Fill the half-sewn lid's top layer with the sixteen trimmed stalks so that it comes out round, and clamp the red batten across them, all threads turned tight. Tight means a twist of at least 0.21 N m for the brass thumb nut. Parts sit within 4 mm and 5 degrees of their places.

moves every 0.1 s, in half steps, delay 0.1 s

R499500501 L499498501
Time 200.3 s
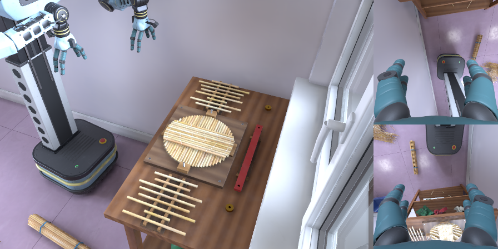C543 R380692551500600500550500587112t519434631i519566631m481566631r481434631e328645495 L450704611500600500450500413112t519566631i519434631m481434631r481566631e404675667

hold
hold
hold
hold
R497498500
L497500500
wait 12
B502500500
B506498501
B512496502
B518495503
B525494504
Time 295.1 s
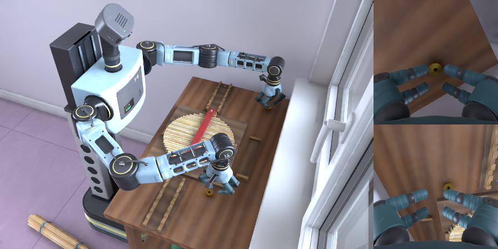C543 R529742429501600499415502552024t519480609i519520609m481520609r481480609e455699413 L601754554504600499590497544023t519520609i519481609m481480609r481520609e526701579

R469566528
R484556512
R493542504
R496526501
hold
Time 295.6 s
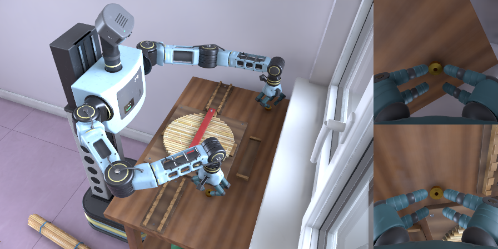C543 R524753433500600500415501552024t519480609i519520609m481520609r481480609e450704410 L601754554504600499590497544023t519520609i519481609m481480609r481520609e526701579

hold
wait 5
R500498500
hold
hold
hold
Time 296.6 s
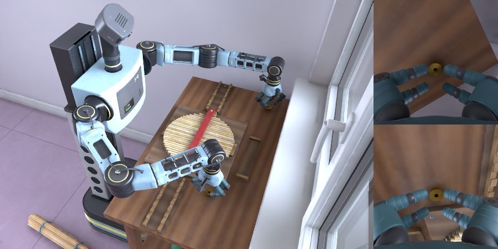C543 R524754433500600500414500552024t519480609i519520609m481520609r481480609e450705410 L601754554504600499590497544023t519520609i519481609m481480609r481520609e526701579

R500516503 L496514501
R500532506 L496530501
R500542506 L496540501500498500500
R500538503 L497538500
R499530501 L497530500
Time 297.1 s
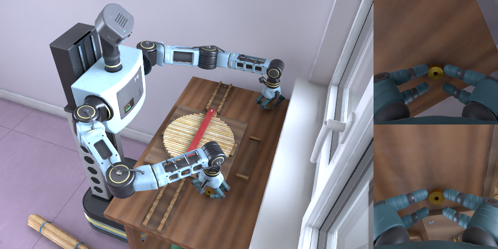C543 R524758434500600500414500552024t519480609i519520609m481520609r481480609e451707411 L601758554504600499589497545023t519520609i519481609m481480609r481520609e525703579

R497522500500500500500t500505500i500495500m500495500r500505500 L496520501t500495500i500505500m500505500r500495500
R497514500 L496514501
R497510500t500505500i500495500 L496510501t500495500i500505500m500505500
Rt500505500i500495500m500495500r500505500 Lt500495500i500505500m500505500r500495500
Rt500505500i500495500m500495500r500505500 Lt500495500i500505500m500505500r500495500
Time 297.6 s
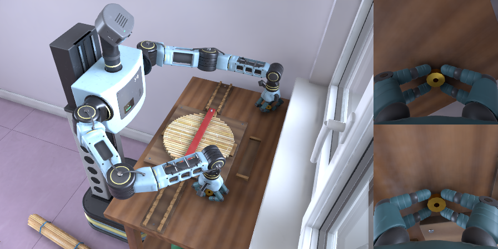C543 R524762434500600500414500552014t519485609i519515609m481515609r481485609e450708411 L601762554504600499589497545013t519515609i519485609m481485609r481516609e525705578

Rt500505500i500495500m500495500 Lt500495500i500505500m500505500r500495500
Rt500505500i500495500m500495500r500505500 Lt500495500i500505500m500505500r500495500
Rt500500499i500499500m500499500r500501500 Lt500495500i500500499m500505500r500500501
R499498501t500502498i500497497m500497497r500503497 Lt500495500i500499500m500505500r500501500
R499492501t500503496i500494494m500494494r500506494 L496492501t500495500m500506500
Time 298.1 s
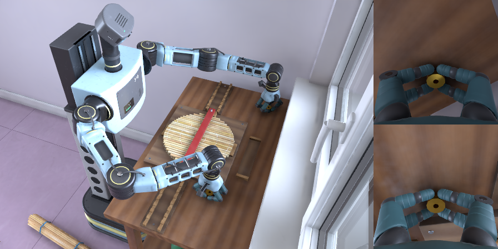C543 R524762433500600500414500552005t519490609i519511609m481511609r481489609e450709411 L601762554504600499589497545003t519508610i519489609m481490610r481511610e525705577

R499484501t500505496i500492494m500492494r500508494 L496482501t500499498i500504498m500503497r500497498
R499468501 L496464501t500497496i500508496m500506495r500493496
R497454500t500505498i500494497m500494497r500506497e504478499 L496444501t500495494i500511493m500509491r500489493
R497428500e508468500 L493416501
R496408501500498500500m500494497e508460500 L486394499500498500500t500494496m500509493r500491494
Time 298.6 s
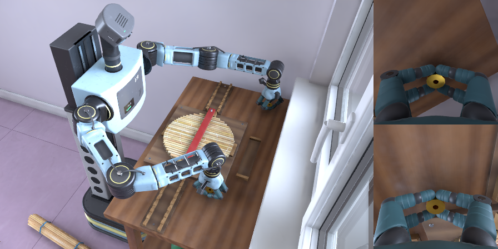C543 R524758434500600500414500552000t519492607i519508607m481508607r481492607e451707411 L601757554504600499589497545000t519507608i519492608m481492609r481509608e525703578

R487402512500490500500 L459398491500488500500e499466552
R475410526500480500500 L426416484499478501500e492486586
R463434539500468500500 L392448479500466503500e482500611
R454460547500460500500 L367474475498460504500e477514608
R451480553501454501500 L354490471498456504500
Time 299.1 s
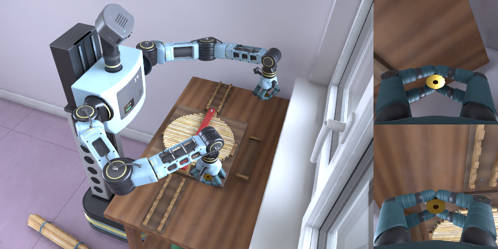C543 R521742437501600500410501543000t519492608i519508607m481508607r481492607e450701410 L591741552505600500583496555000t519506608i519492608m481493608r481508607e525699590

R448492556501452501500 L349496467497452506500
R448498556500452503500 L349498467498452507500
R446498557500452500500 L349500467498452507500
R446498557500452500500 L349502467500452506500
R446500554500452500500 L349502467500452506500
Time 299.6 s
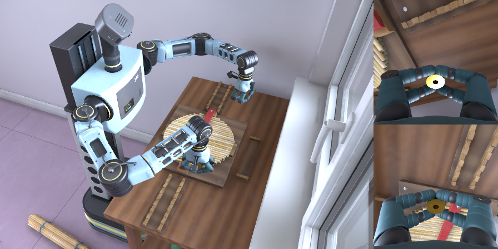C543 R511741448500600500401500513000t519492608i519508607m481508607r481492607e447700408 L564740546503600500563498577000t519506608i519492608m481493608r481508607e519702606

R446502554501452501500 L349502467500450506500
R448506553501452501500 L351502468498452507500
R455516546501458501500 L371512471500458506500
R464526538501466501500 L398526477500468506500e497506506
R475532526500478500500 L433534486498478504500e497508503
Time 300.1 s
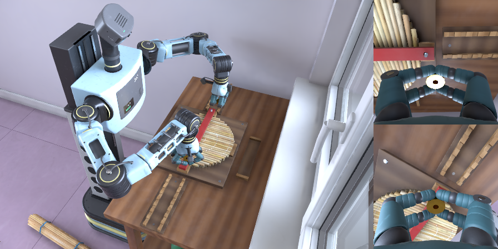C543 R502742458500600500402500482000t519492608i519508607m481508607r481492607e446702408 L537741539502600500537499593000t519506608i519492608m481493608r481508607e517704611

R485530516500486500500 L459536491498484504500
R491522508500476500500 L480526496498458504500
R496512504500460500500e501500501 L490516498499416501500
R497506500501458501500e500496500 L494506500499380501500
L497502500500358500500
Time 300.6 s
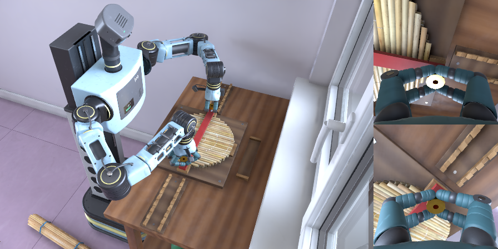C543 R500747460500600500406500465000t519492608i519508607m481508607r481492607e446704408 L531747538500600500509500600000t519506608i519492608m481493608r481508607e516706612

L497500500499350501500
L499498501500346500500
R499498501 L499498501500346500500
L499498501500344500500e502498496
Ri500494496m500493495r500505497 L497498500500344500500
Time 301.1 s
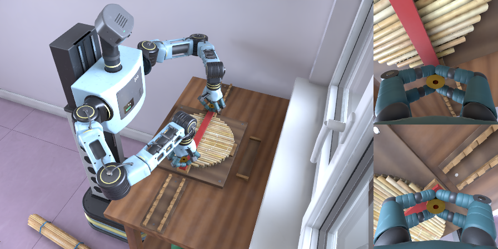C543 R500747460500600500410500456000t519492608i519508607m481508607r481492607e445703407 L531747538500600500422500563000t519506608i519492608m481493608r481508607e516706612

L497498500500344500500
L497498500500346500500
L499500501499346499500
L499500501499346499500
L499500501499348499500e500498497
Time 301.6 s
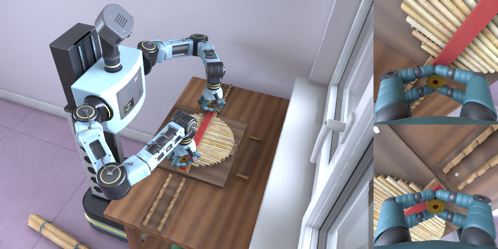C543 R500747460500600500410500456000t519492608i519508607m481508607r481492607e446703407 L531747538500600500406500467000t519506608i519492608m481493608r481508607e516707611

L497498500500380500500
L497498500500424500500
hold
hold
hold
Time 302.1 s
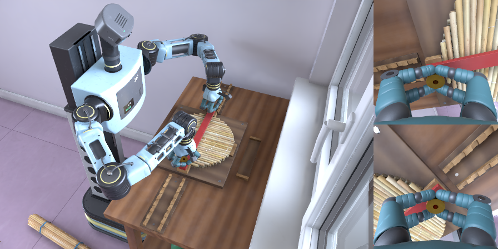C543 R500747460500600500410500456000t519492608i519508607m481508607r481492607e446703407 L531747538500600500443500418000t519506608i519492608m481493608r481508607e516707612

hold
R497500500499500499500 L500500500500500503500
R496502498 L501502501
R496506498 L501506501498500504500
R496508498 L500508500
R497508500 L499508501
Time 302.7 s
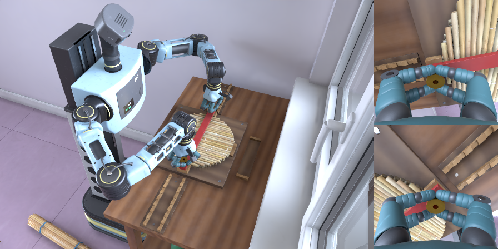C543 R500747460500600500410500456000t519492608i519508607m481508607r481492607e445703407 L531747538499600500443499418000t519506608i519492608m481493608r481508607e516707612

R497508500 L497508500500500500500
R499506499 L497506500500500497500
L497504500502500496500
hold
hold
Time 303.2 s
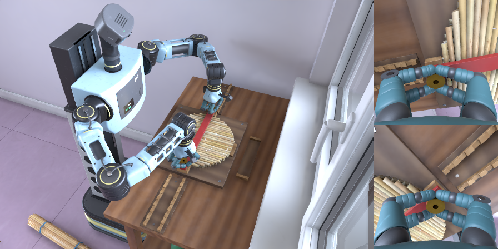C543 R500749460500600500410500456000t519492608i519508607m481507607r481492607e445704407 L531749538499600500443499418000t519506608i519492608m481494608r481507607e516707612

hold
R497498500500516500500 L499498501500516500500
R497498500500536500500 L499498501500536500500
R497498500501572499500 L499498501500574500500
R497498500501606499500 L499498501499606499500
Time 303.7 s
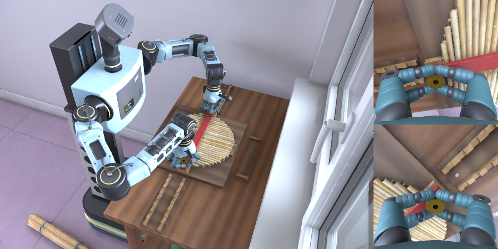C543 R500749460500600500408500462000t519492608i519507607m481507607r481492607e445704407 L531749538500600500439500421000t519506608i519492608m481494608r481507607e516707612

R497498500500630497500 L499498501499632499500
R497498500500642500500 L499498501500646500500
R497498500500646500500e501500501 L499498501500650500500e501492501
R497498500500648500500 L499498501500652500500
R497498500500650500500 L499498501500652500500
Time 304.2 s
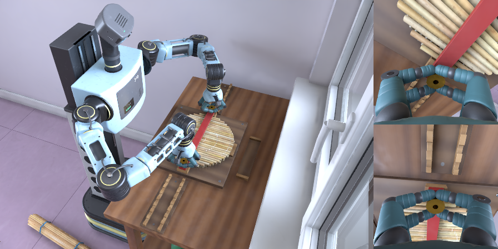C543 R500749460500600500407500538000t519492608i519507607m481507607r481492607e445705407 L531749538500600500401500489000t519506608i519492608m481494608r481507607e516707612

R499498499501650499500 L499498501500654500500
R499498499501650499500 L499498501500654500500
R497498500501650499500e500498500 L499498501500654500500
R497498500500650500500 L499498501500654500500
R497498500500650500500 L499498501500652500500e500494503
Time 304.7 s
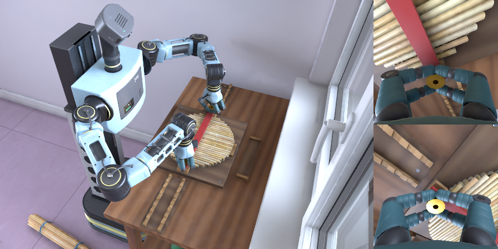C543 R500749460500600500480500598000t519492608i519507607m481507607r481492607e445706408 L531749538500600500437500578000t519506608i519492608m481494608r481507607e516707612

R497498500501650499500 L499498501500652500500
R497498500501650499500 L499498501500652500500
R497498500500650497500t500504496i500495497m500494495r500506496 L499498501500654500500
R497498500501650499500 L499498501500654500500
R497498500501650499500 L499498501500654500500
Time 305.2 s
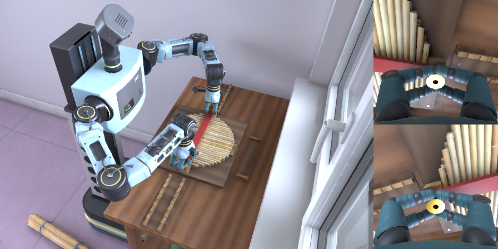C543 R500749460500600500570500571000t519492608i519508607m481508607r481492607e445706408 L531749538500600500531500595000t519505608i519492608m481494608r481507607e516706612

R497498500501650499500e501500501 L499498501500652500500
R497498500500650500500 L499498501500652500500e501492499
R497498500500650500500 L499498501500652500500
R497498500501650499500 L499498501500652500500
R497498500501650499500 L499498501500654500500
